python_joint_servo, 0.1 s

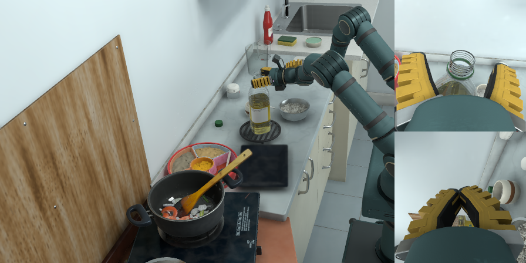R joints 7 38 -46 111 -55 -85 103, 587 -439 187, 97 26 0, 7 -25 -97, 0. L joints -31 52 15 94 -131 60 -56, 647 -190 270, 98 -9 -19, -9 -100 0, 75. Torso joints 89. Camera 85 1519 1212, 38 -75 -55, -92 -38 -12
right.servo_j([0.125, 0.668, -0.800, 1.930, -0.954, -1.479, 1.800])
right.gripper.move(0.000)
left.servo_j([-0.544, 0.908, 0.268, 1.633, -2.291, 1.052, -0.970])
left.gripper.move(0.075)
torso.move(0.089)

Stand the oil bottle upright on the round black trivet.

right.gripper.move(0.001)
left.servo_j([-0.545, 0.908, 0.269, 1.633, -2.290, 1.052, -0.971])
left.gripper.move(0.074)
